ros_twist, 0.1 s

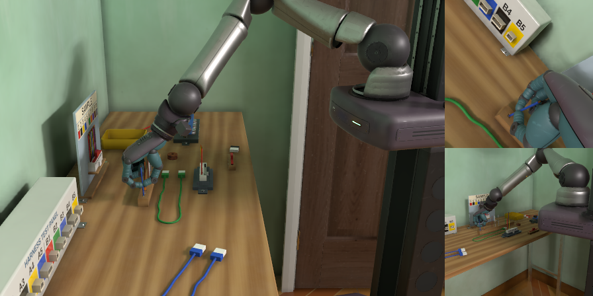R 625 -51 41, 0 0 -100, 100 8 0, 0, tips 17 38 106, 19 51 108, 6 43 66, -10 40 59, -21 40 53. Base. Camera 689 1033 548, -22 -91 -35, -97 23 1

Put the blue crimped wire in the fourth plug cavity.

twist: {linear: {x: 0.003, y: -0.001, z: 0.043}, angular: {x: 0.00, y: 0.00, z: 0.00}}
gripper: {position: 0.000}
thumb: {thumb_x: 0.000, thumb_y: 0.000, thumb_z: 0.000}
index: {index_x: 0.000, index_y: 0.000, index_z: 0.000}
middle: {middle_x: 0.000, middle_y: 0.000, middle_z: 0.000}
ring: {ring_x: 0.000, ring_y: 0.000, ring_z: 0.000}
little: {little_x: 0.000, little_y: 0.000, little_z: 0.000}
cmd_vel: {linear: {x: 0.000, y: 0.000}, angular: {z: 0.00}}
